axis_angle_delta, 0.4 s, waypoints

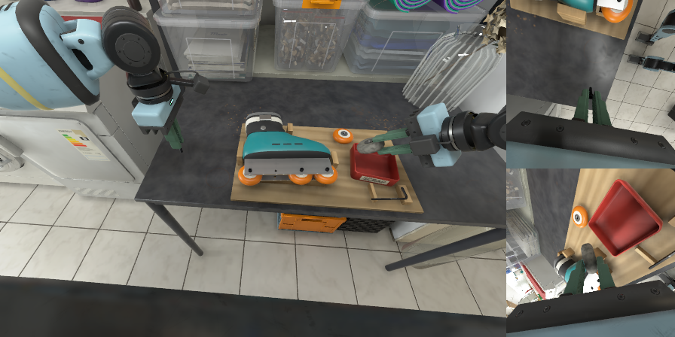R 556 -278 859, 46 46 -76, -55 -53 -65, 23. L 519 204 873, -1 0 -100, -100 0 1, 9. Base. Camera 215 5 1207, 58 4 -81, 7 -100 0

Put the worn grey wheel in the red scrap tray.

right position: 2.0 -4.5 -2.5; rotation: 0.27 -0.37 -0.89 4.6; gripper: 1.7
left position: 0.0 0.0 0.0; gripper: 0.0
base: 0.0 0.0 0.0
